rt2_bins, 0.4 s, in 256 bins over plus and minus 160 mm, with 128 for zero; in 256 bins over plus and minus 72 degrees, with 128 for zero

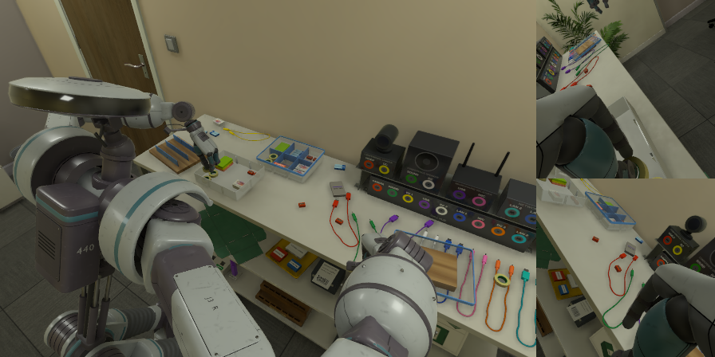R 391 -566 165, 1 -1 -100, 87 50 0, 19, tips 21 31 153, 23 86 155, 9 55 93. L 558 195 90, 0 0 -100, 3 100 0, 0, tips 22 -45 153, 25 -71 155, 9 -55 86. Base. Camera -162 -666 943, 60 46 -65, 57 -82 -5

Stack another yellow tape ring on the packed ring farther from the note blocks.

0 128 128 128 128 128 128 215 128 128 128 128 128 128 128 128 128 124 137 124 128 128 132 255 128 128 128 128 128 128 128 128 128 128 128 128
